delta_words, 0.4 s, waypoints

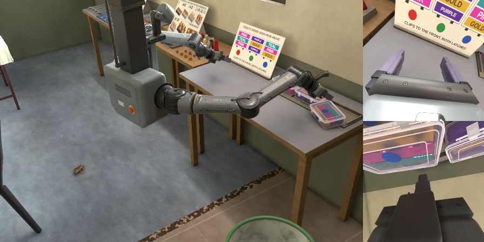R 696 952 1634, 78 61 12, -15 0 99, 0. L 205 942 2177, 65 52 55, 68 -9 -73, 90. Base. Camera 1857, -4 54 84, 100 6 0

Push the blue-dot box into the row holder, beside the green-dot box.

R right 34 down 10 away 17 tipleft 1 open 1 L right 0 tipaway 0 B500500500
